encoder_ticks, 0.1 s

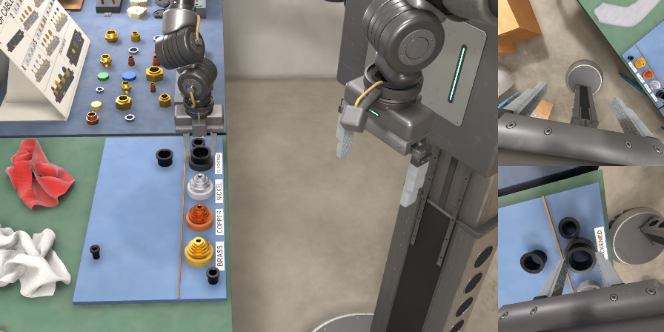R joints 71 76 -120 122 -51 -28 -109, 260 -465 58, -3 -4 -100, -83 55 0, 49. L joints 133 23 -96 131 -70 36 -158, 363 136 465, 0 0 -100, 0 -100 0, 110. Torso joints 904. Camera 895 547 1020, -47 -60 -65, -80 60 2
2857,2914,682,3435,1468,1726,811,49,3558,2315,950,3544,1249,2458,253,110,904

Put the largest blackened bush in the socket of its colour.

2843,2933,683,3425,1514,1738,765,38,3557,2316,950,3543,1248,2458,251,110,905
